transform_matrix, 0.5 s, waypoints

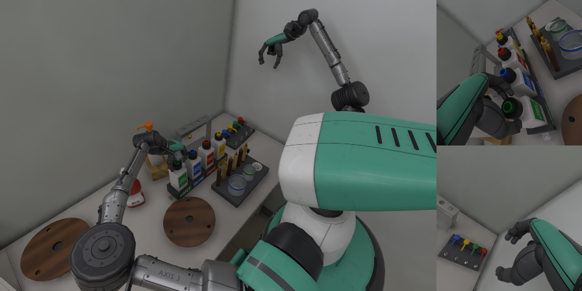R 517 -492 460, 0 0 -100, 100 -1 0, 53, tips 15 13 124, 24 80 126, 7 81 125, -10 40 66, -22 39 59. L 539 38 187, 0 1 -100, -22 98 1, 46, tips 15 -16 124, 24 -77 125, 7 -77 125, -10 -41 63, -21 -39 57. Base. Camera 97 348 800, 45 -57 -69, -74 -67 7
right matrix: 0.009 1.000 -0.004 0.517 1.000 -0.009 0.001 -0.492 0.001 -0.004 -1.000 0.460; gripper: 0.053; thumb: 0.015 0.013 0.124; index: 0.024 0.080 0.126; middle: 0.007 0.081 0.125; ring: -0.010 0.040 0.066; little: -0.022 0.039 0.059
left matrix: -0.976 -0.218 -0.004 0.539 -0.218 0.976 0.013 0.038 0.001 0.014 -1.000 0.187; gripper: 0.046; thumb: 0.015 -0.016 0.124; index: 0.024 -0.077 0.125; middle: 0.007 -0.077 0.125; ring: -0.010 -0.041 0.063; little: -0.021 -0.039 0.057
base: 0.000 0.000 0.000

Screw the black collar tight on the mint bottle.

right matrix: 0.009 1.000 -0.003 0.517 1.000 -0.009 0.001 -0.492 0.001 -0.003 -1.000 0.460; index: 0.024 0.080 0.125; middle: 0.006 0.082 0.125; little: -0.021 0.039 0.059
left matrix: -0.491 -0.871 0.000 0.540 -0.871 0.491 0.008 0.038 -0.007 0.004 -1.000 0.189; ring: -0.010 -0.040 0.066; little: -0.021 -0.039 0.060
